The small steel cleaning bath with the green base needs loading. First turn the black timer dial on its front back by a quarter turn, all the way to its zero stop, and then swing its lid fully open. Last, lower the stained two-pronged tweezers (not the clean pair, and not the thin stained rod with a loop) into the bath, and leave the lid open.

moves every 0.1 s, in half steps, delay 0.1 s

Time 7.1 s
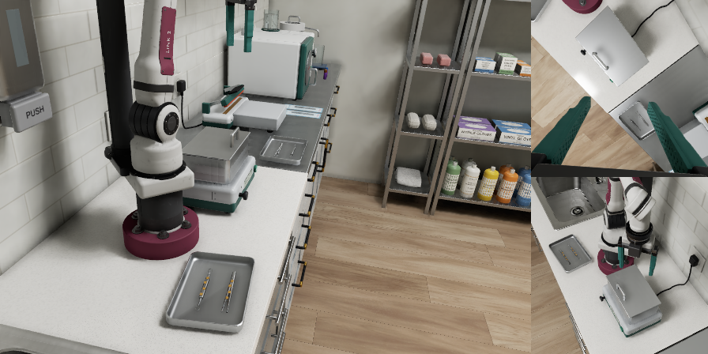C527 R488554531500600500447500585080

hold
R503506495498502502500
R506518489494506503494
R513538475487514509500
R523558459480522514496
R528574448477530517500
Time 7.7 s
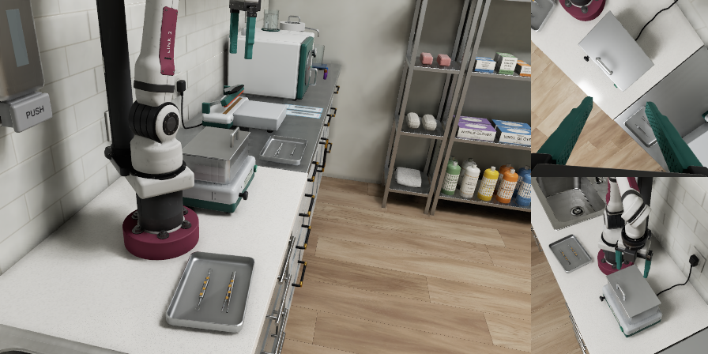C527 R491561526494600493454504589070

R530584443473532520495
R530586443471532520500
R528588444471532520495
R526588446471532520500
R524590446471534520495
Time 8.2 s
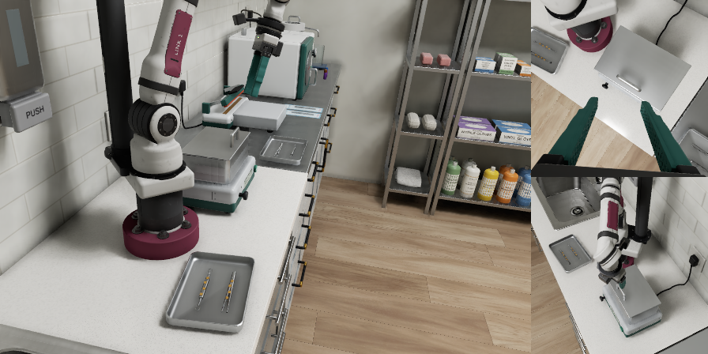C527 R498583512470592474480520596060

R523590451473532518500
R521590453473532518495
R518592458473532518500
R515594460471532518496
R511596463473532518500
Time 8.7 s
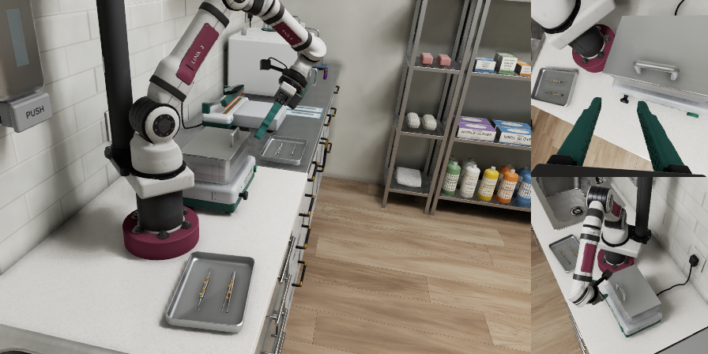C527 R503607500446576465502543590046

R506596468473532520500
R502596477475532517500
R495592485475530517500
R492576491482522512500
R493554497491512506500
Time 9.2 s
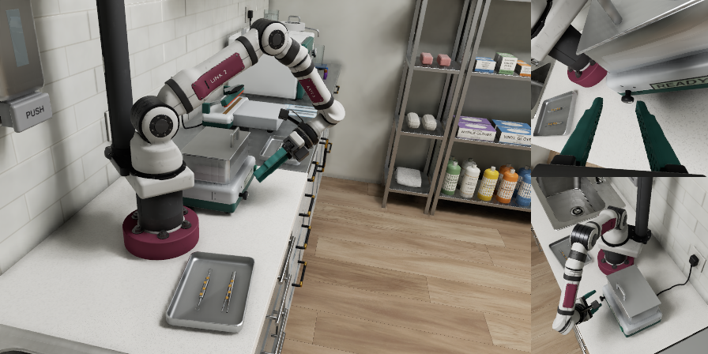C527 R503629494426558467515562577046

R496528501496504501500
R498512500
hold
hold
hold
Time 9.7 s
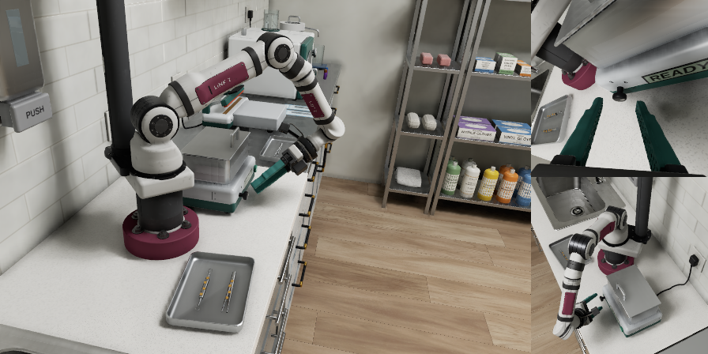C527 R502635494424557468516565575046

R493504497
R487510494500502500493
R476518490
R471522487500500500491
R473520489
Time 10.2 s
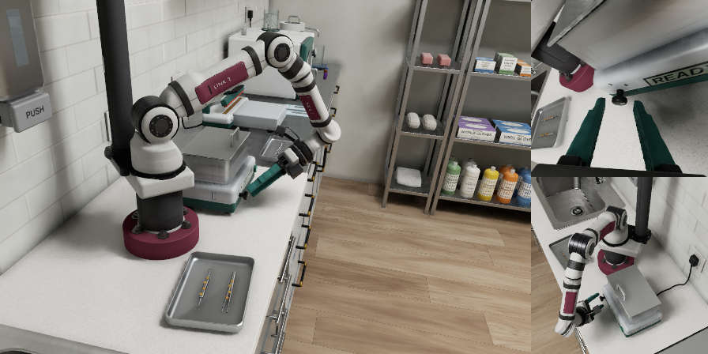C527 R499637493424556468517565574036

R482514493
R491506496
R496502499
hold
R500500502500500500464
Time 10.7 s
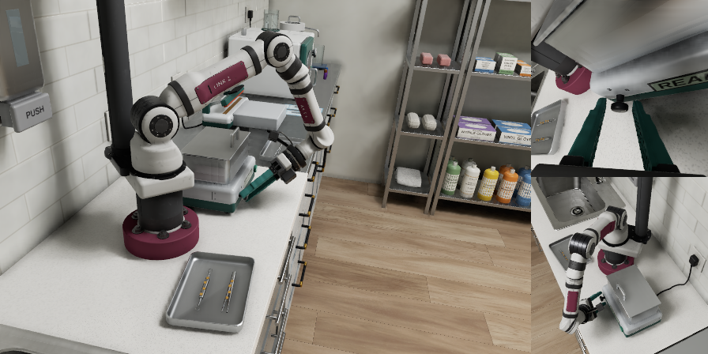C527 R495640492424557468517565574036

hold
R500500500
hold
hold
hold
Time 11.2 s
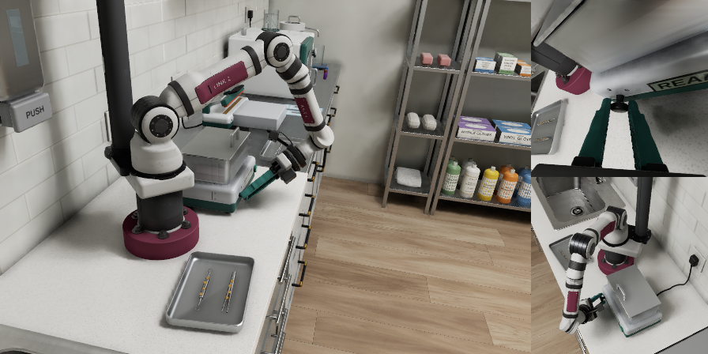C527 R495640492424556468517565574023

R500500500502500500500
R500500500509500496500
R500502500517500495500
R500502502527500495500
R500502502533500493500
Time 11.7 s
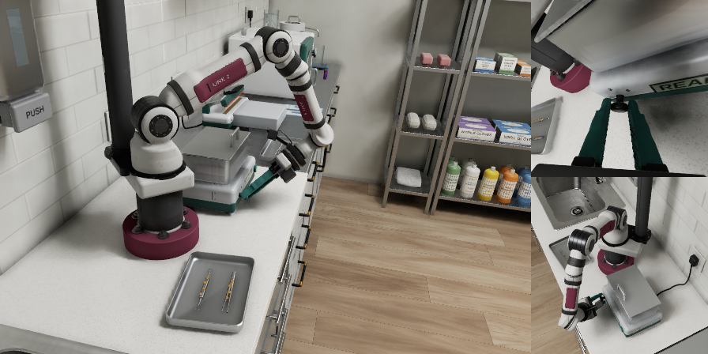C527 R495640492426562475518555582023

R500502502537502491500
R500502502539502490500
R500502502539500490500
R500502502539500492500
R500502502539500492500
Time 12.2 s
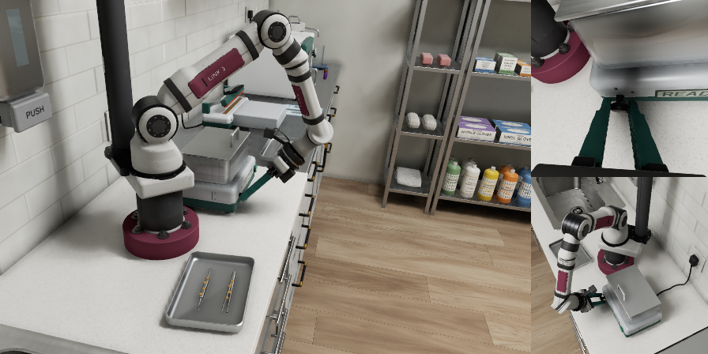C527 R496640492431572499521522595023

R500500502539502490500
R500500502537502491500
R500500502537502493500
R501500504539500492500
R501500504539500490500
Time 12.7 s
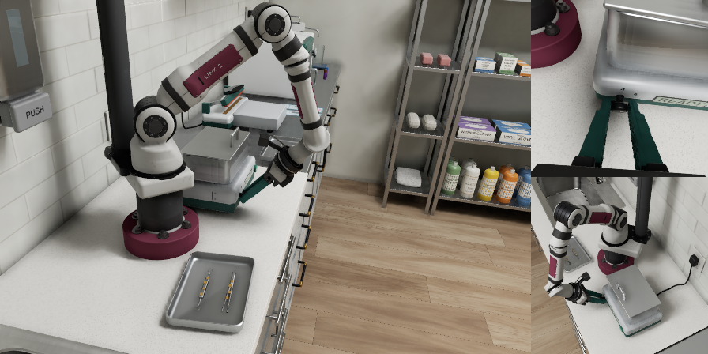C527 R496640493437574525521486597023

R501500504539502490500
R503500504539502492500
R501500504539502492500
R501500504537500493500
R501500504537502493500
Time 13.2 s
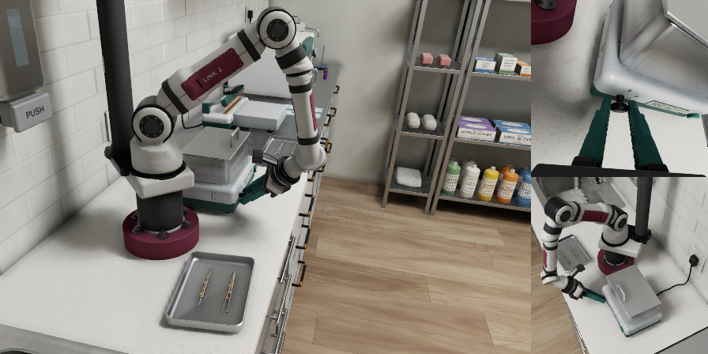C527 R496640493443565549519452585023

R501498504539502492500
R501498504539502492500
R500498502539500492500
R500498502539500492500
R500498502537500493500
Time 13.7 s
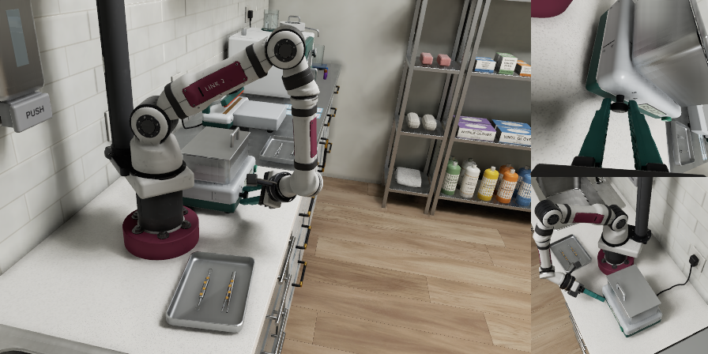C527 R496640494447548570514424563024

R500498502531502494500
R500498502526500495500
R500498500514500497500
hold
hold
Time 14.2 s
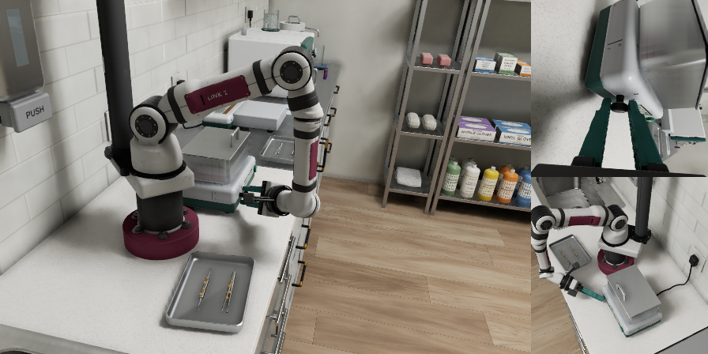C527 R496639494449538577511414550023

R500500500502500500515
hold
hold
hold
R502498498
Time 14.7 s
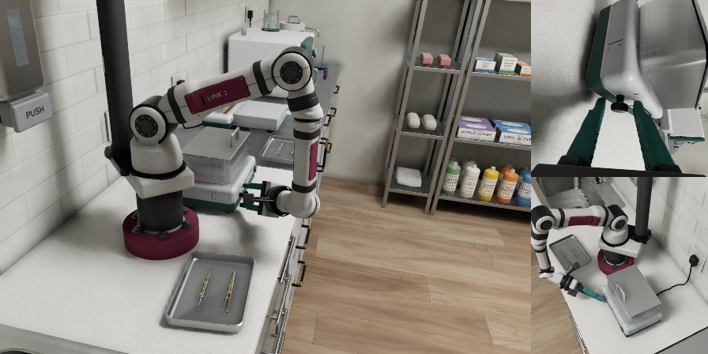C527 R496639494449537578511413549038

R508494490
R515486481500498498500
R520464480500488488500
R524442487502476477497
R518426509504464467500
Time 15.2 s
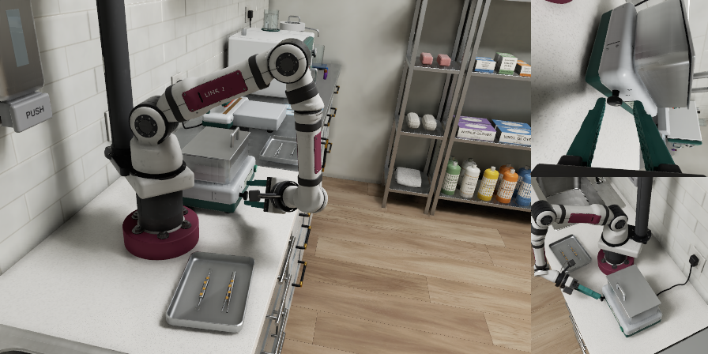C527 R499634491447541575503413550038

R508418531504458460500
R501416545504456458497
R495418548504456458493
R487420549504454460500
R479424551504456460500
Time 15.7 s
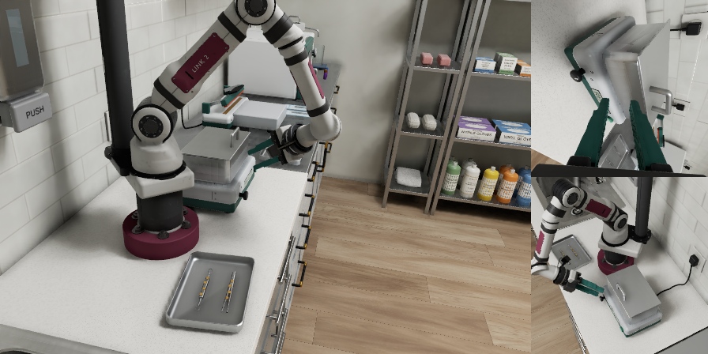C527 R500612500441562551451422538028

R469430549504458460500
R462440544505462464500
R465458531505472475500
R471474520504484487500
R484488511503492495500
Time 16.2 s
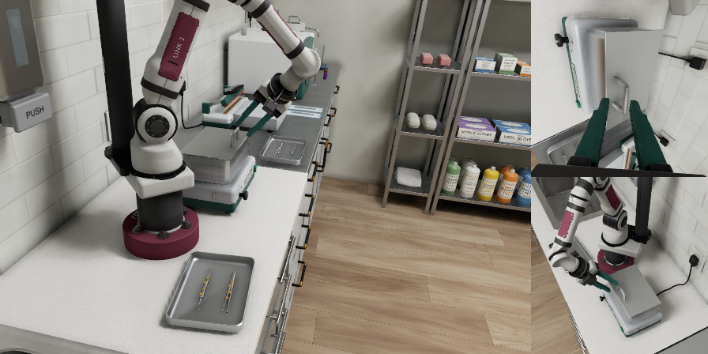C527 R492599510447577537424438519028

hold
hold
hold
R496506503
R491514506500500500495
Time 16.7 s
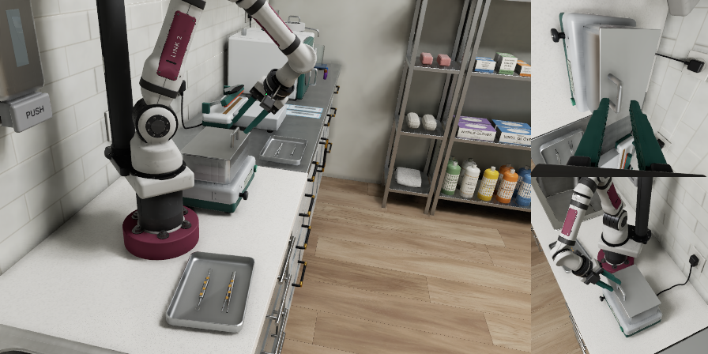C527 R491598511447576537423438517028

R482524510
R478530514500500500494
R482526512
R487518509
R493510505
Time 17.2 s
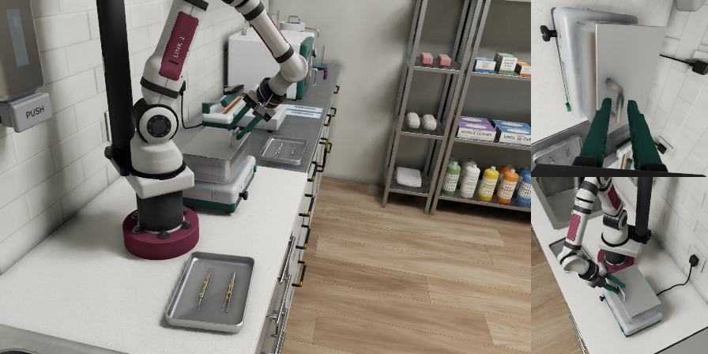C527 R487605513447576537423438517022

hold
R500500500
R500498500500500500478
hold
R500500500
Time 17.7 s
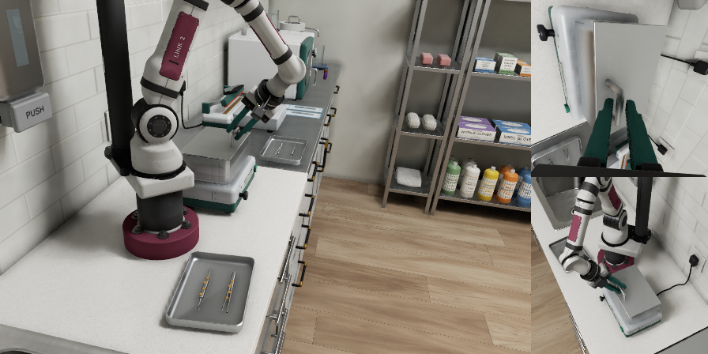C527 R487605514447576537423438517010

hold
R500500500
R498492500499500496500
R492478502498500492500
R480456504497500486500
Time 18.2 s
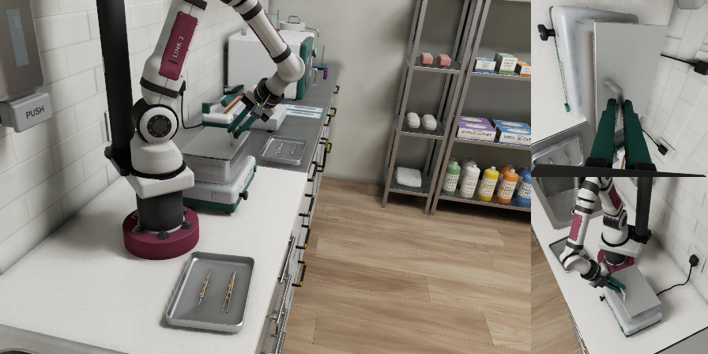C527 R486603514450579536421441518010

R467440507497500482500
R453434511496500480500
R442438514496500478500
R430446516495500476500
R422456517495500476500
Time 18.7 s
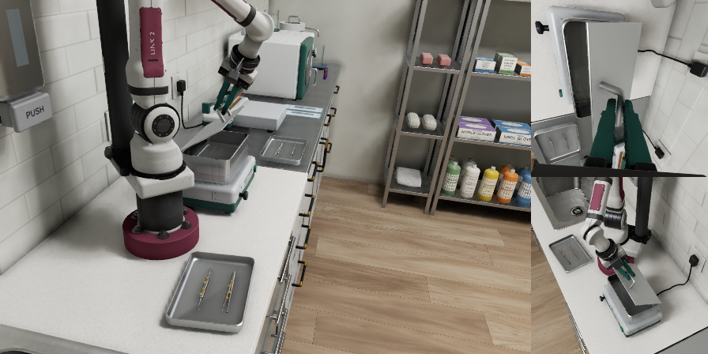C527 R474588516468589532410461521010

R416470519496500478500
R414482519496500478500
R416496519494500481500
R422506517495500483500
R434512515497498484500
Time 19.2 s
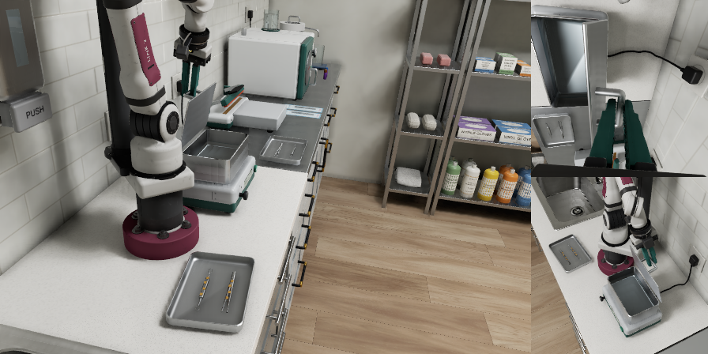C527 R454584521489596527404483522010

R447514512498498488500
R465510509499498494500
R481506506500498498500
hold
R496500501
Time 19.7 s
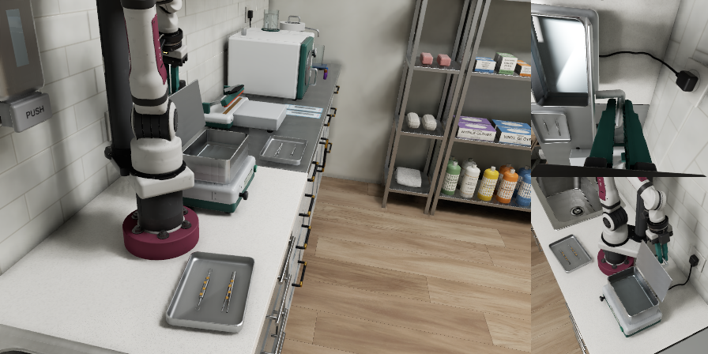C527 R446586523496596526403490522010

hold
hold
R498500500498500500510
R498500500498500500505
R498500502500500502500
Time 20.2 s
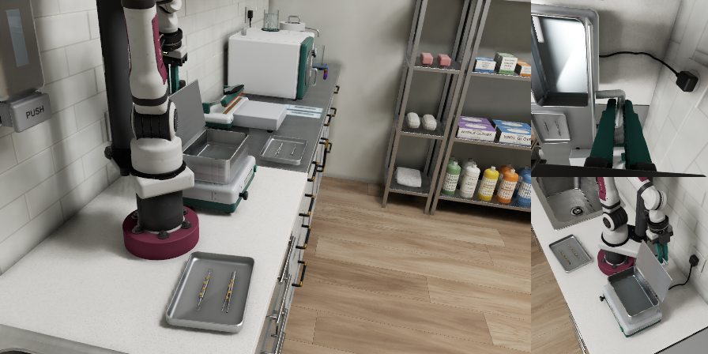C527 R446586523496597526403490522012

R498500502
R500500500
hold
R500496500
R500490500
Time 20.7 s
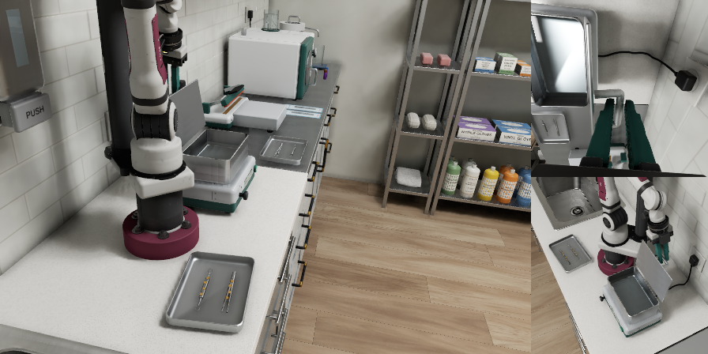C527 R446586523495596526403489522014

R500478500
R500464500
R500452500
R500444500
R520448500498500500500
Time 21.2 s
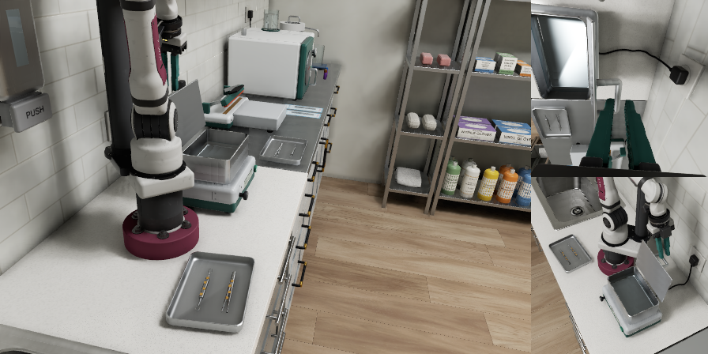C527 R446578523495596526403489522014

R557458499496498499500
R591476494496498499500
R607496485495498497500
R613514474493498497500
R613522464493496497500
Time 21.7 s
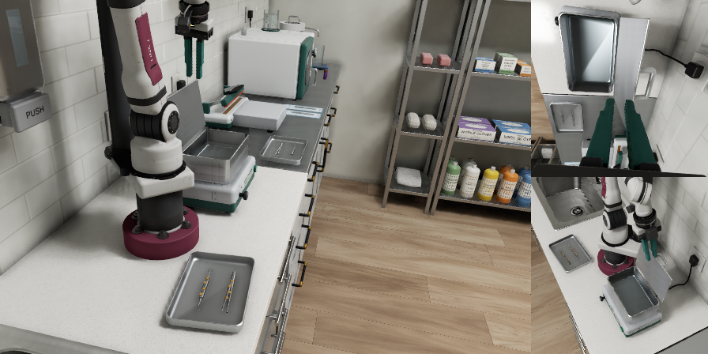C527 R467571520495597523403490520014

R609526452493496495503
R603530441
R597532432493498495505
R591536425493498495500
R582538417493496495500
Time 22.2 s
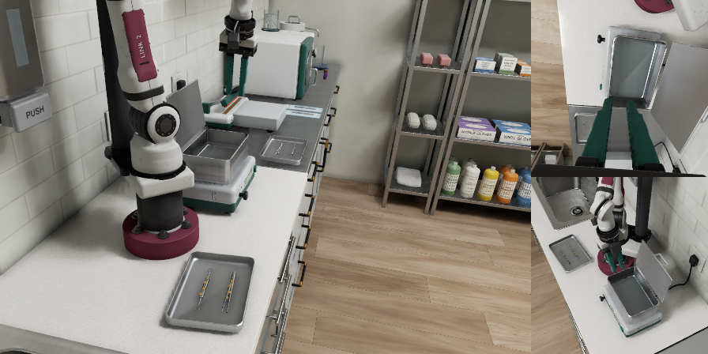C527 R493579505495598519402492518019

R574538410493496495500
R565538404491496496500
R556542399491498496500
R547544395491498496504
R536544391491498496500
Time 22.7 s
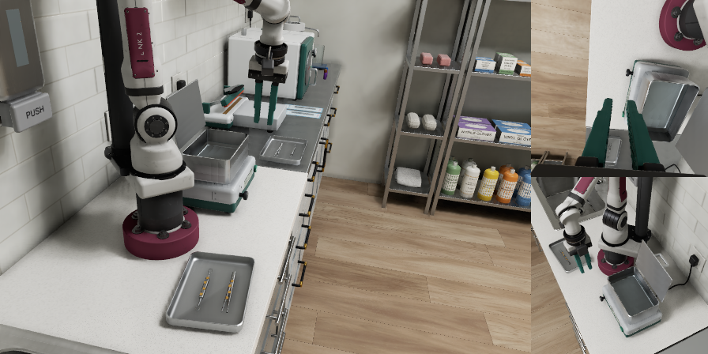C527 R508589481497599514401494515019

R525546389491496498505
R517546387491496498500
R504548387491496498500
R495550389491498498500
R485554391491498498503
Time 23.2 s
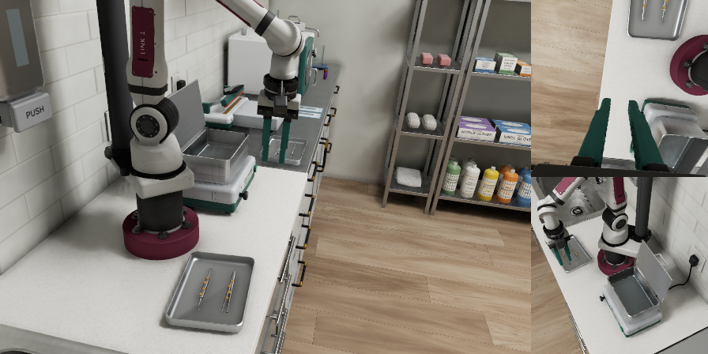C527 R512599456498599510401496512024

R477554392489496498500
R467558396489496498500
R460560402489496498500
R454564409491496498503
R449570416492496500500
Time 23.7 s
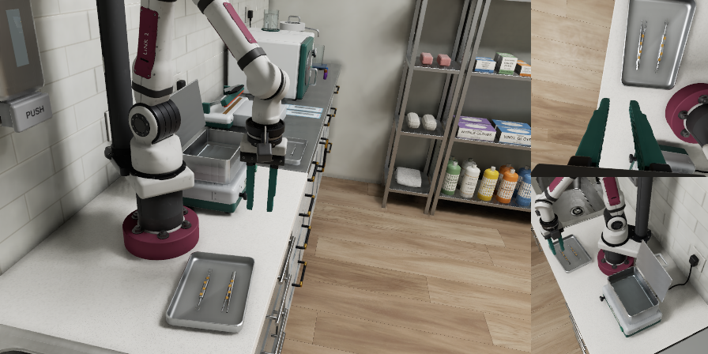C527 R505614430500600505400499510030

R449578428492496500500
R454586442492498500500
R464578460492498500500
R478560480
R491536494
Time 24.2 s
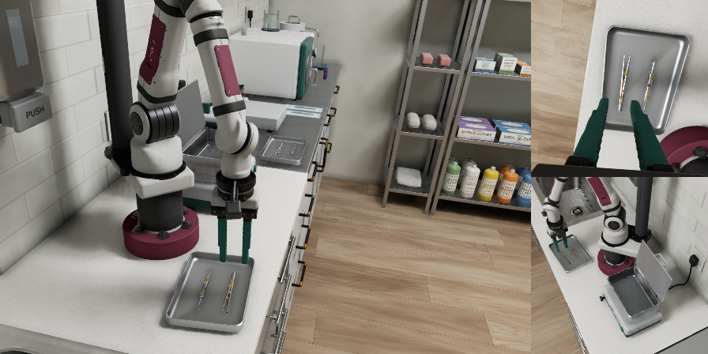C527 R494634415500600501400500507030

R498516498
hold
hold
R498516500500502500500
R498532500500502500495
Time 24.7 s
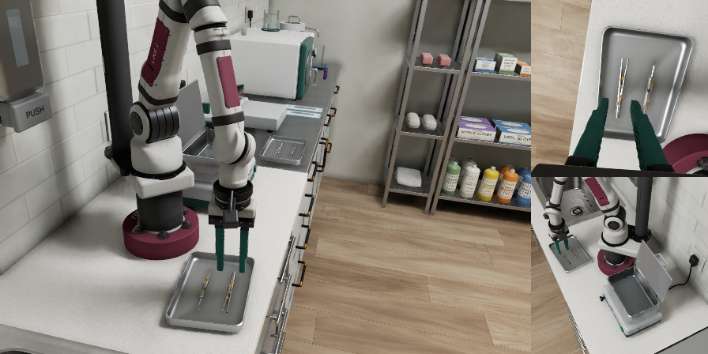C527 R493637414500600500400500508030

R498548500500502500500
R498554500500502500494
R498544500
R498528500
R500512500
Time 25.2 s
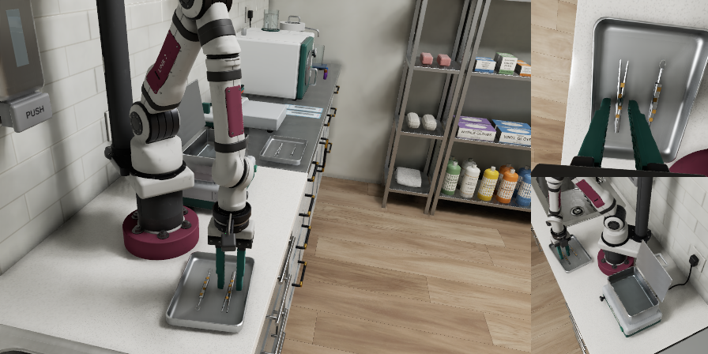C527 R493648415500600500400500509024

hold
hold
R500500500500500500476
hold
hold
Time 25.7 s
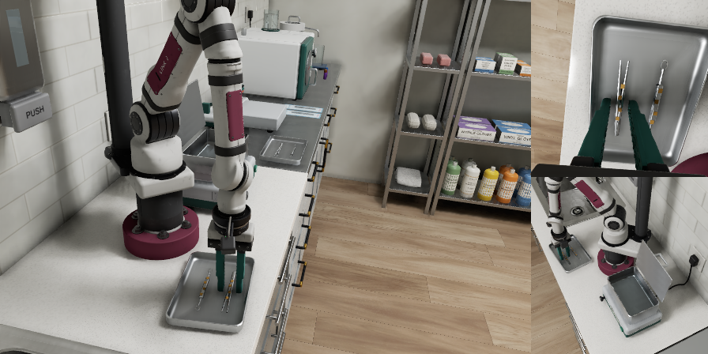C527 R493649415500600500400500509022

hold
hold
hold
R500496500
R500480500
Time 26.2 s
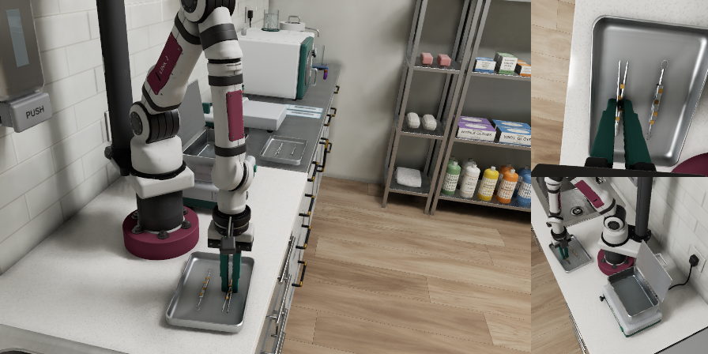C527 R493649414500600500400500509009

R500460500
R500450500
R500452500
R500470500
hold
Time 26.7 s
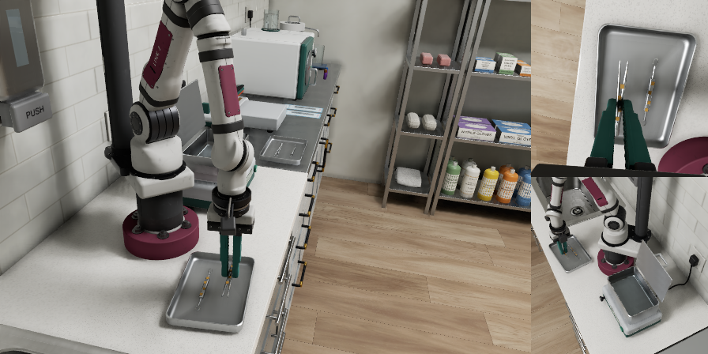C527 R493638415500600500400500509009

hold
hold
R500486502
R504468507
R513444524500502500500
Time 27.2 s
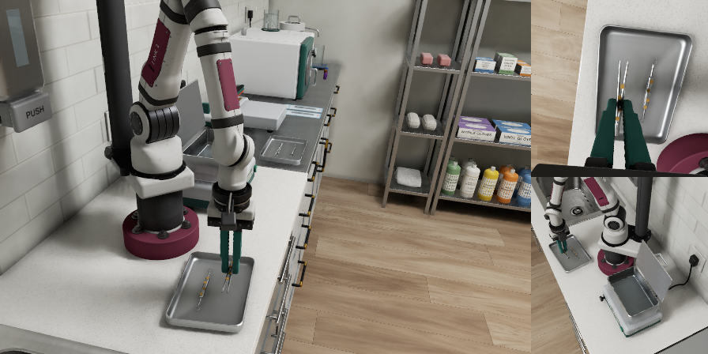C527 R493635415500600500400500509009

R523428544
R529426566502504500500
R530432582502504500500
R527440595502504500500
R524448601504504501500
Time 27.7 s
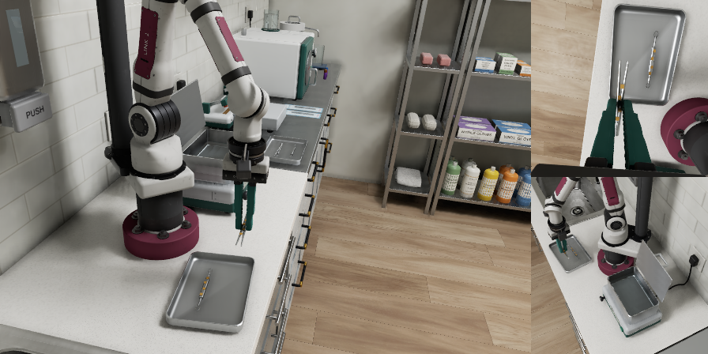C527 R500618432500600498401500512009

R518454604504504501500
R511460610504504499500
R504466613504504499500
R498470615506504501500
R492476614506504501500
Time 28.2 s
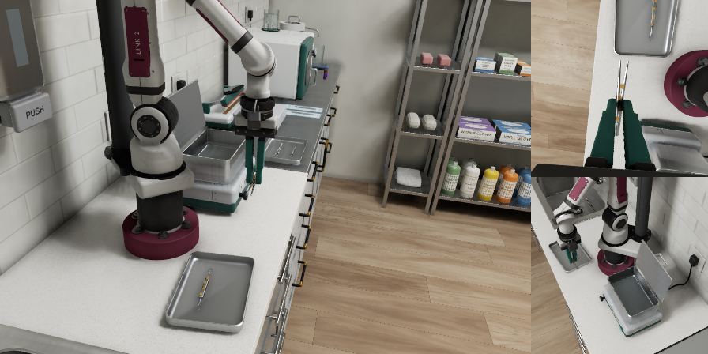C527 R502607460500600498401500516009

R488480614504506501500
R480484614
R473488613504504501500
R465494613506504501500
R459500612504504501500
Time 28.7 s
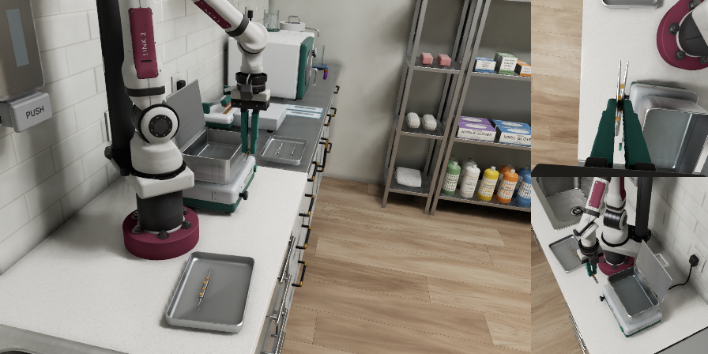C527 R497604488501600498402501519009

R452506607504504501500
R447514602504504501500
R439526595505504503500
R437540586
R449564563
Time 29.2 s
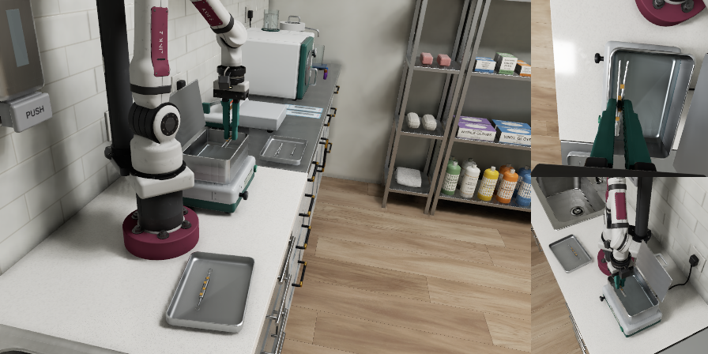C527 R483609513501600498403501522009

R465580539
R481578518
R493562505
R500546500
R500534500
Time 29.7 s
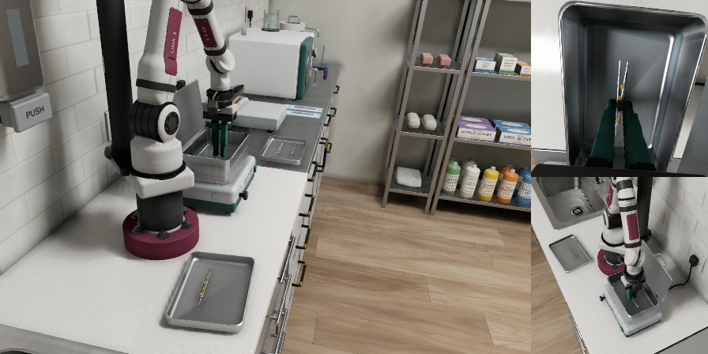C527 R478626518500600500403500522009

R500524500
R500514500
R500506500
hold
hold
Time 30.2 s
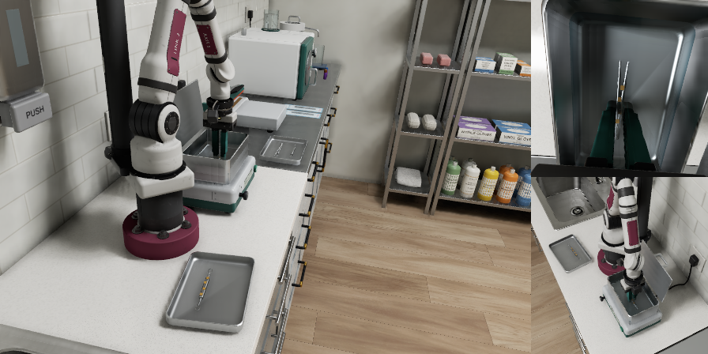C527 R478629518500600500403500522009

R500502500500500500515
hold
hold
hold
hold
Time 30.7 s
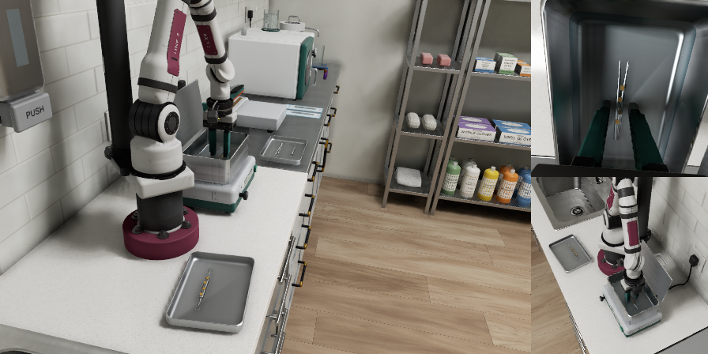C527 R478629518500600500403500522024

hold
R500492500
R500480500
R502458500
R504432499
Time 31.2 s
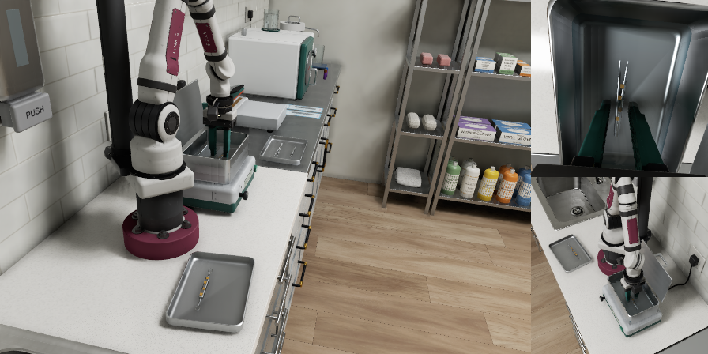C527 R478625518500600500403500522024

R508410500
R514400497
R522402496498500500512
R529408494
R531428494498500500515
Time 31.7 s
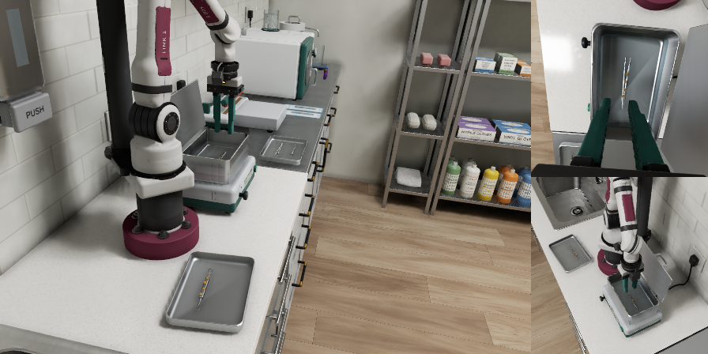C527 R482601517500600500403500522036

R529452492
R520476496
R510490498
hold
hold
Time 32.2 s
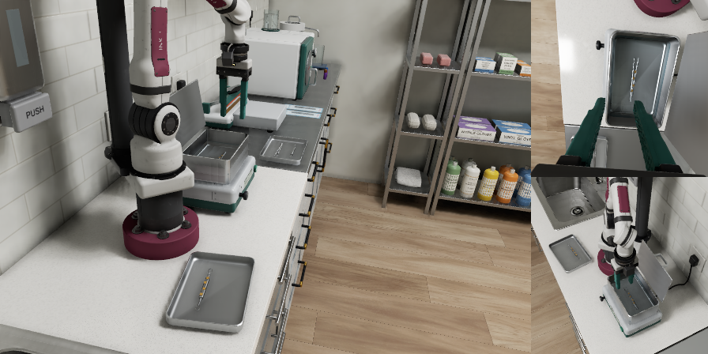C527 R487594516500600500403500523040

hold
hold
hold
hold
hold
